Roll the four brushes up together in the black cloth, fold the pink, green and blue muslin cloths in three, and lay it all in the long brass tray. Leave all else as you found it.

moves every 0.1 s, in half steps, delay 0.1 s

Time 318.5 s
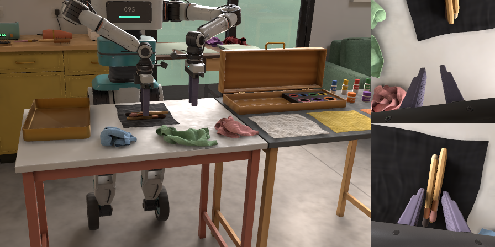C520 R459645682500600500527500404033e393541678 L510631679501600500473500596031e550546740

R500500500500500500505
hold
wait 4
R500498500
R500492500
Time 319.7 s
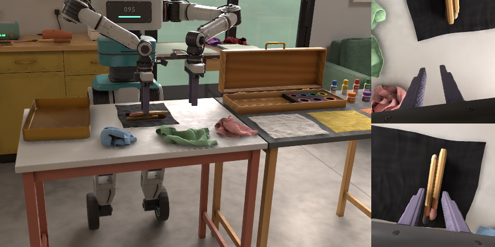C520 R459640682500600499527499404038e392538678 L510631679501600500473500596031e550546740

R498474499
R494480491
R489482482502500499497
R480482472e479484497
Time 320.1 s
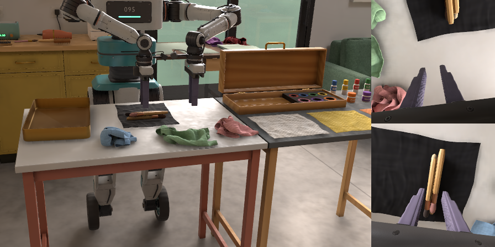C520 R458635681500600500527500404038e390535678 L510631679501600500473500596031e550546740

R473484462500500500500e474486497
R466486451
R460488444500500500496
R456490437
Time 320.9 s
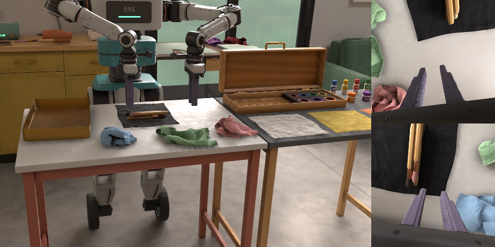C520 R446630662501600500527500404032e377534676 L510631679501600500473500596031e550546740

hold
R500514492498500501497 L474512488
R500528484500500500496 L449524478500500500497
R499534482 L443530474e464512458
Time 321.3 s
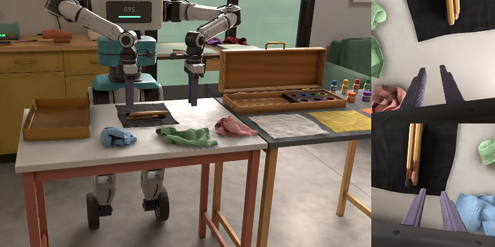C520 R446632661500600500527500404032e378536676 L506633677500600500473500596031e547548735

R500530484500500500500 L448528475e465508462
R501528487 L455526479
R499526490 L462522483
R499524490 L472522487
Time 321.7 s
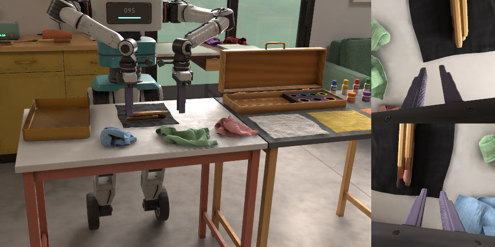C520 R446639658500600500527500404028e379541676 L494640672501600501473500596028e539551728

R498526494 L478522489
R501524496e508508500 L488522493
R501520498 L493522496
R499520498 L495520495
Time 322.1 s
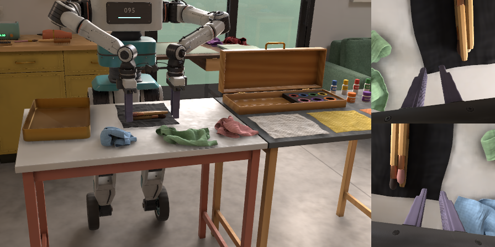C520 R445644657500600500527500404028e381543676 L491644670501600500473500596028e536553725

R499520498 L493520498
R499516498 L495516497
R500514500 L498514499
R500512500 L499512498
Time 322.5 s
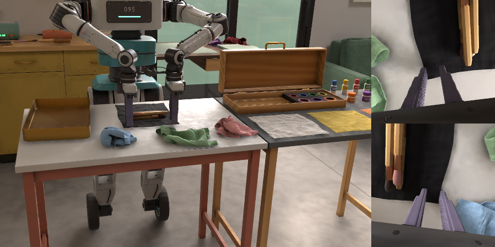C520 R445648656500600500527500404028e382546676 L490648670501600500473500596028e534555724

R499510498 L500510500
R499508498 L500508500
L500506500
R501502502500500500497 L500502500501500502497
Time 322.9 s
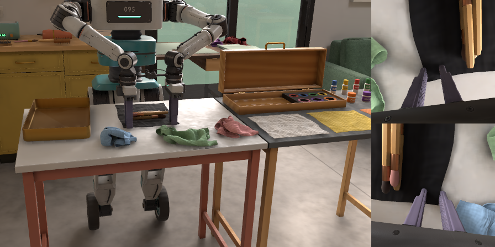C520 R445650656500600500527500404028e382547676 L490650670501600500473500596028e534556724

hold
hold
L500504500500500500508
hold
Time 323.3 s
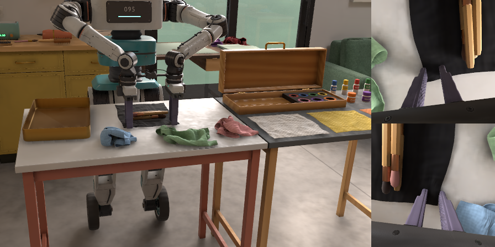C520 R445650656500600500527500404025e382547676 L490650670500600500473500596025e534556724

hold
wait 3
R499502502500500500495 L501502502500500500495
L501502504
R499502502500500500493 L499504504500500500493
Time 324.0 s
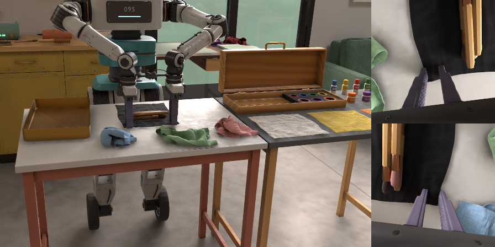C520 R445650657500600500527500404025e382547676 L490650670500600500473500596026e535556724

R499502502 L499504504
R499502502500500500493 L499502504500500500493
R499502504 L500502506
R499502502500500500496 L500504506500500500496
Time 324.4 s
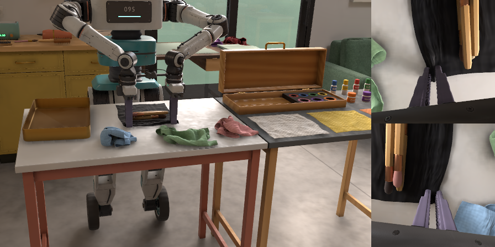C520 R445650658500600500527500404011e382546676 L490650671500600500473500596012e535556725

R497502503 L499504504
R497502503500500500497 L499504504502500499497
R499502502 L499504504
hold
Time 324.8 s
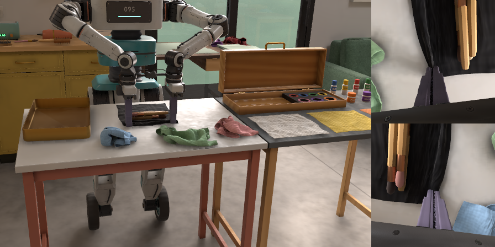C520 R445650658500600500527500404002e381546675 L489650671500600500473500596002e535556725

L501502504
hold
hold
hold
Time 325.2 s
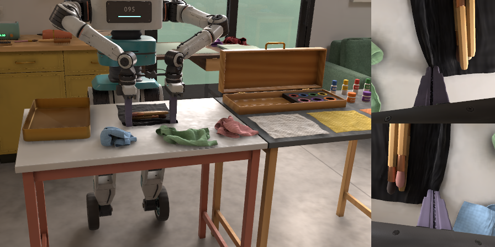C520 R445650658500600500527500404002e381546675 L489650672500600500473500596002e535556725

hold
R499500502 L501500502
R499498502 L501498502
R499492502 L501492502
R499486502 L499486504
R497484505 L499484504
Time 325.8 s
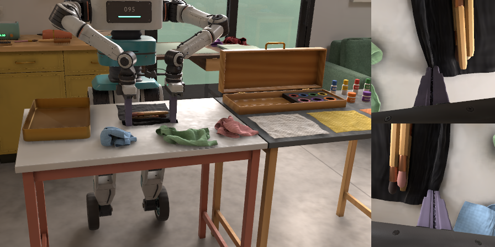C520 R445649659500600500527500404002e380545675 L489649672500600500473500596002e536555725

R498484507 L499484504
L499490504
R500496500
hold
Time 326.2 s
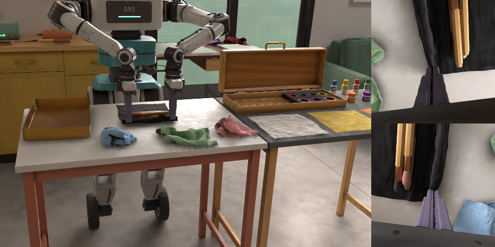C520 R444646660500600500527500404002e380543675 L489646673500600500473500596002e537554726

hold
R499492502496500499500 L499492502495500497500
R497486505489500499500 L498484507489500497500
R496482509489500497500 L498482509487500497500
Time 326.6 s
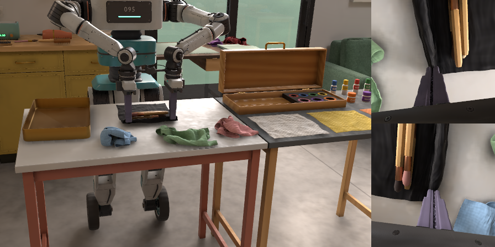C520 R444645660501600497527497404002e379541675 L489645674501600498473503596002e538553727

R497484511489500497500 L499484511489500497500
R495486512489500497500 L497486511491500496500
R495486512489500497500 L497486511488500495500
R495488514487500497500 L497486513486500495500
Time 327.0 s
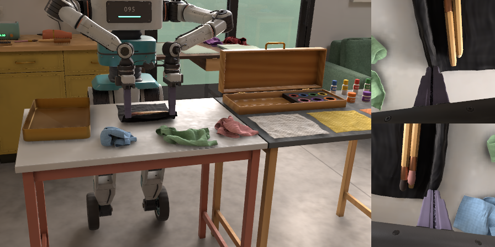C520 R443642663504599488527488404001e376536676 L488641676503599489473512596002e541551729

R496488516484500496500e502470506 L496488516486500495500e509486512
R494488518484500496500 L494490518484500496500e506486507
R493488519484500496500e501486504 L495488520484500494500e508490508
R491492521484500496500e499488502 L495492520486500493500
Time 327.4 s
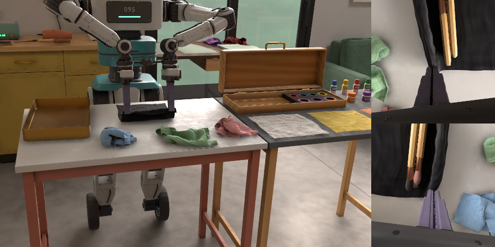C520 R442639666507597477527476407001e376531677 L487639680507597477474524593002e544548732

R493496520484500496500e500498500 L495494520486500495500
R493500519486500495500e498508499 L495500520486500495500
R494502518489502497500e497514497 L495502520486500495500
R493504520489502497500 L493506520489500497500
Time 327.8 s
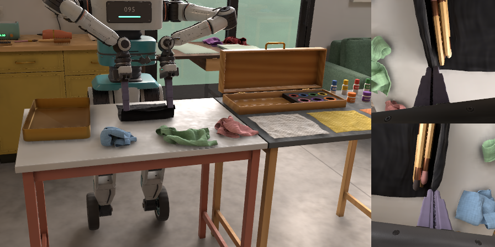C520 R441638671510594466525465410001e375531677 L486638684510594466475535590002e544549733

R494506522487500497500 L493506520489500497500
R493508520487500497500 L495506520488500495500
R494506516489500497500 L494506518489500497500
R495506512489500497500 L497506513489500497500
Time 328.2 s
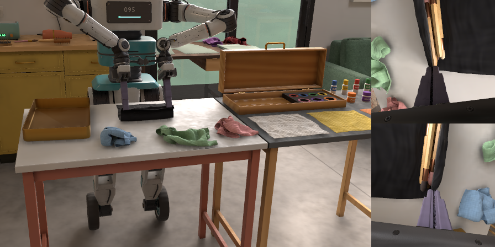C520 R440639675513590458524456414001e378534676 L484639689513590458476544587002e544552733

R498504507489500497500 L498504509489500497500
R499502504 L499502504493500498500
R499500502498500501500
hold
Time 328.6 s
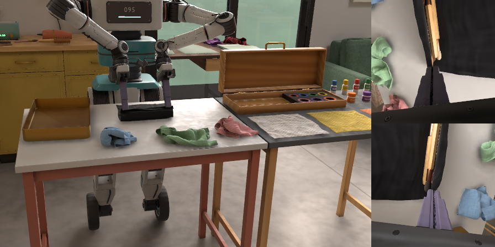C520 R439640677514587452523450416001e379536676 L484640690514587452477550584002e544554732

hold
R497504505491500496500 L499504504491500496500
R496508509482500494500 L498506509481500493500
R497508511478500494500 L497506511478500494500
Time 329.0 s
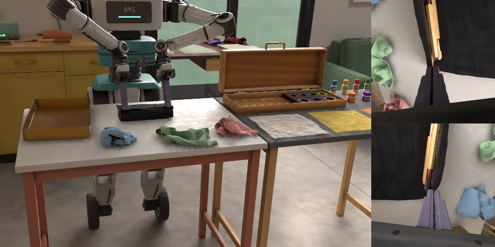C520 R439640678516584448522446419001e382539676 L484640691516584448478554581002e543557731

R496506509478500494500e540532504 L497506511478500494500e480530487
R496504507478500494500 L498506509478500494500
R497504505478502494500 L498504507480498493500
R499504504478502494500 L499502504480498493500
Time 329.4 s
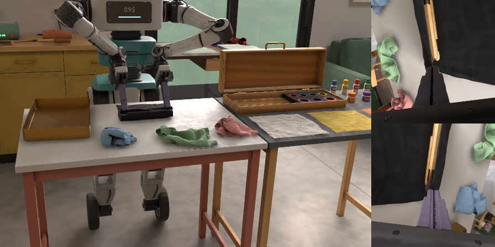C520 R438641680520573435519432429001e390547677 L483641693519573435481568571002e538564729

R499502502480500495500 L501500502480500493500
R499500502487500497500 L501500502486500495500
hold
hold
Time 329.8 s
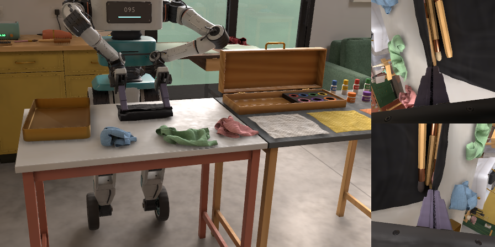C520 R438642680522564427517423438001e394552678 L483642694522564427483577562002e535569728

hold
hold
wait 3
R499498504502500499500 L499500504502500499500
R496498509504500501500 L498498509504500501500
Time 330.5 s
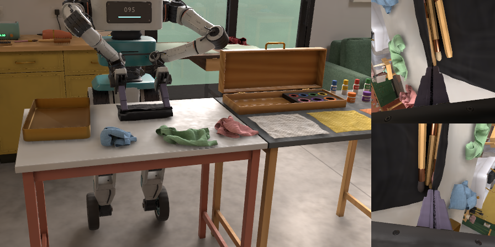C520 R438642681522565427517424438001e394552678 L483642694522565427483576563002e536569728

R495500512 L497498511
R497500511502500501500 L497500511504500501500
R497502511505500503500 L497502511504500501500
R496502509505500503500 L499502511504500501500
